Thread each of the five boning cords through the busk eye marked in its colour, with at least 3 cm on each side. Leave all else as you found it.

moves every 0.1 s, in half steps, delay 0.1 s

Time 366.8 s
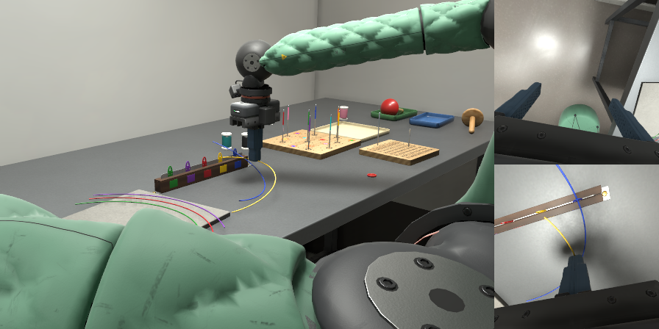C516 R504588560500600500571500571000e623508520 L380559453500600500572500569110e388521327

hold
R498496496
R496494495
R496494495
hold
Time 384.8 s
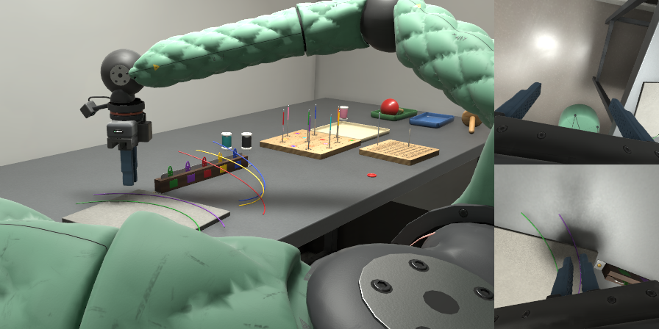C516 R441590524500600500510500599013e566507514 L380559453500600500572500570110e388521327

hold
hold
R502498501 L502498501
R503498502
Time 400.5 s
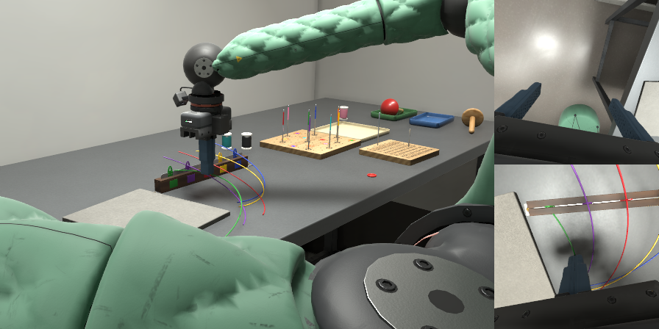C516 R478587533500600500555500584000e602501518 L380559453500600500572500570110e388521327

R499498497
hold
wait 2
R497496501
R495494504
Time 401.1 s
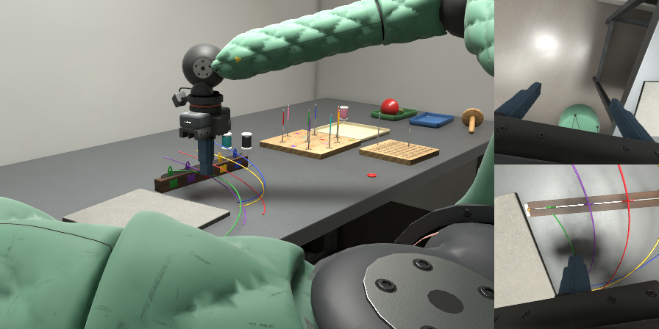C516 R478587533500600500555500584000e601501518 L380559453500600500572500570110e388521327

R493494503
R494496501
R494496499
R494496499
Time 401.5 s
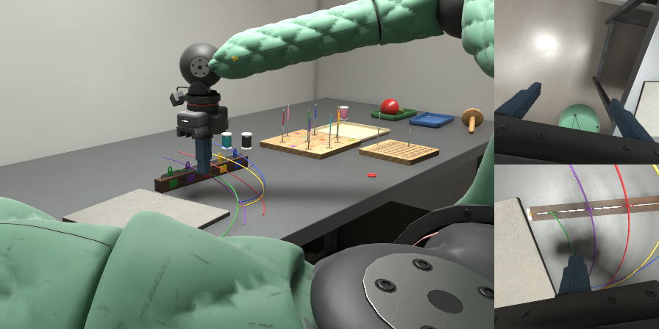C516 R477587534500600500555500583000e600502518 L380559453500600500572500570110e388521327

R493498500503498502500
R489502503506496506500
R480506506511494512500
R468510510517492518500
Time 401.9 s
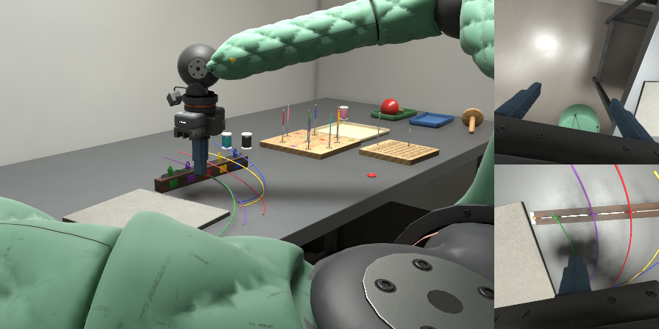C516 R474588535496600504553499585000e599502519 L380559453500600500572500570110e388521327

R463508515519490519500
R462504516521490520500
R462500516521490520500
R464498513519490519500e483506501
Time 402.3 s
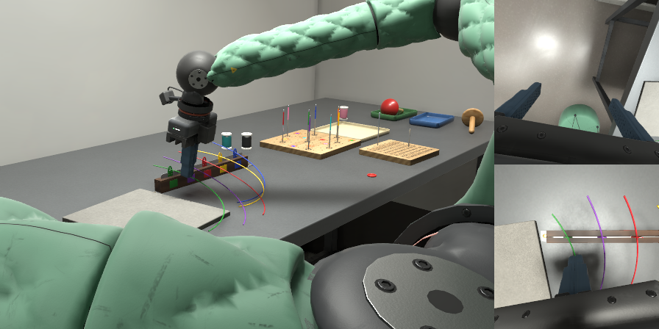C516 R466590538482597517547493588000e598503519 L380559453500600500572500570110e388521327

R473496509514494516500
R487494506508496510500
R496496502
R500496500502500501500
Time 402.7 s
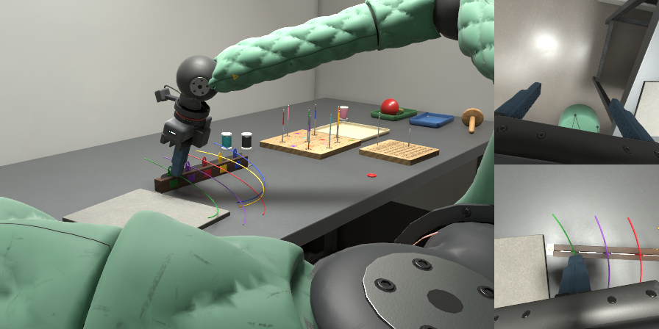C516 R462589540474594522545491589000e598503519 L380559453500600500572500570110e388521327

hold
hold
R501498498500500500513
hold
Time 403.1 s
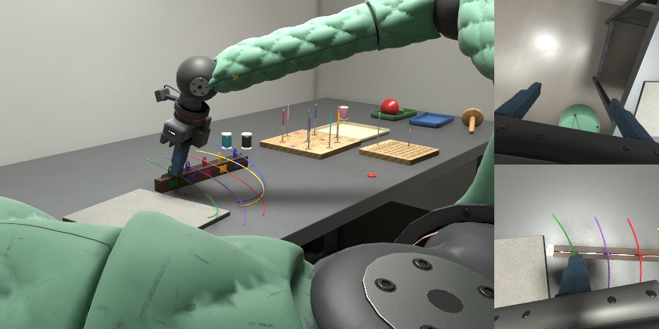C516 R462590540475594523545491589012e598502519 L380559453500600500572500570110e388521327

hold
hold
hold
hold
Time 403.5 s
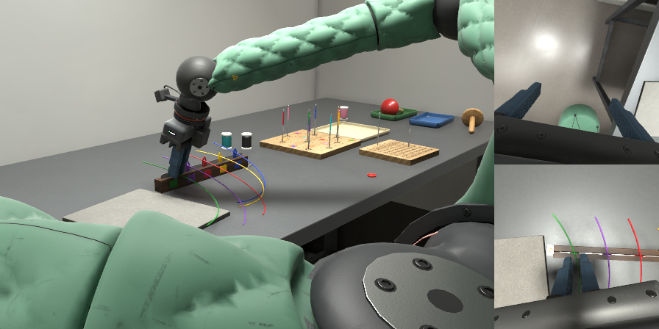C516 R462590540475594523545491589013e598502519 L380559453500600500572500570110e388521327

hold
R509476494
R514452490500500500540
R516420486500500500540
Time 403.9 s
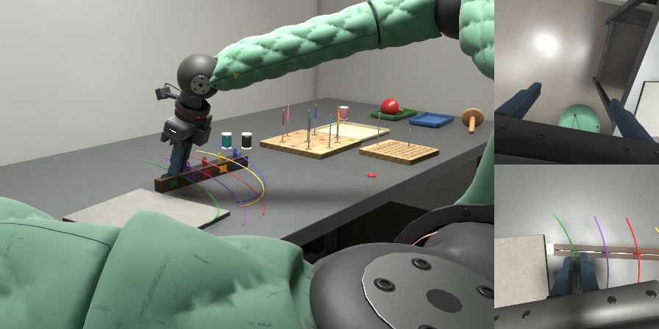C516 R463585539475594523545491589013e600501518 L380559453500600500572500569110e388521327

R511402486500500500540e505470489
R507392493500500500540e500464486
R502392497500500500540e494468487
R501412498500500500540e489478491
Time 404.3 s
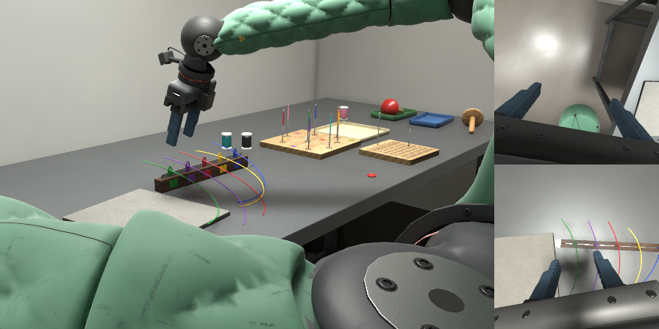C516 R464565538474594523545491589072e604493515 L380559453500600500572500570110e388521327

R501438498500500500538
R501468498
hold
R501496498
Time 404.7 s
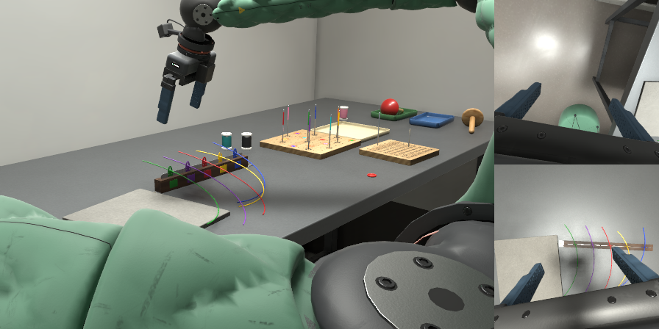C516 R464557538474594523545491589110e605490514 L380559453500600500572500570110e388521327

hold
hold
hold
hold
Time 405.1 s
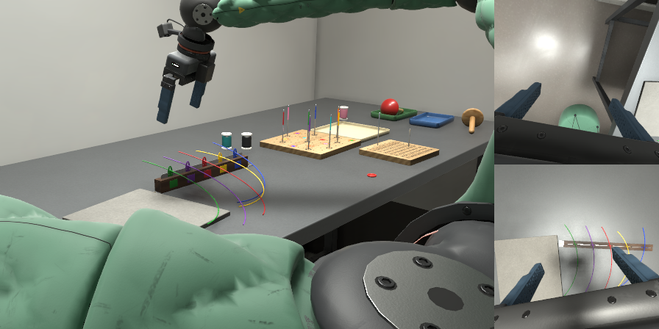C516 R464557538474594523545491589110e605490514 L380559453500600500572500569110e388521327

hold
hold
hold
hold
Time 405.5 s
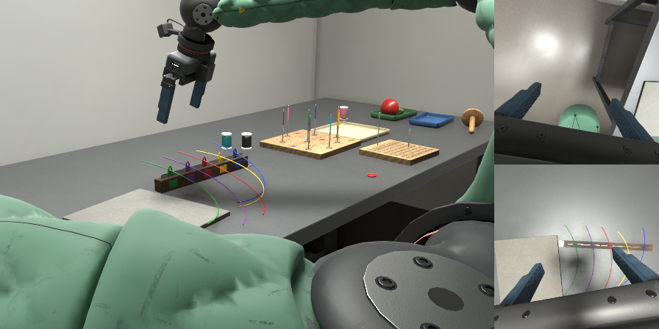C516 R464557538474594523545491589110e605490514 L380559453500600500572500569110e388521327

done
